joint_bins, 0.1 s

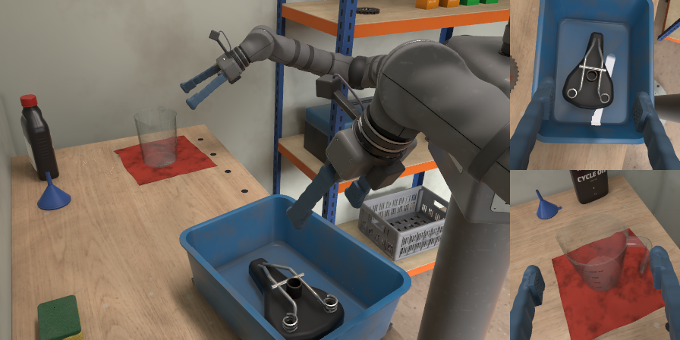R joints 52 56 -37 95 -133 63 -10, 722 -357 196, 79 28 -54, 34 -94 0, 124. L joints 56 92 -25 131 -93 99 -39, 368 316 278, 30 -41 -87, -81 -59 0, 90. Camera 419 888 642, 8 -88 -48, -100 -9 0

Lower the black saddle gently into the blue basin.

done
